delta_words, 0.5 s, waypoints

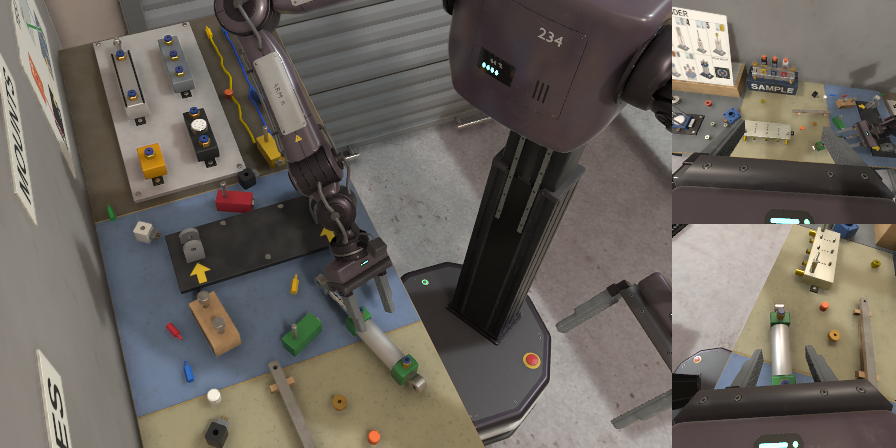R 75 1098 587, 32 75 -58, -75 -17 -64, 60. L 299 739 325, -71 66 -23, -35 -5 94, 110. Base. Camera 1189, 0 81 58, 100 -1 0

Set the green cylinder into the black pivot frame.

R right 7 down 64 near 11 tipaway 0 L left 1 B500500500
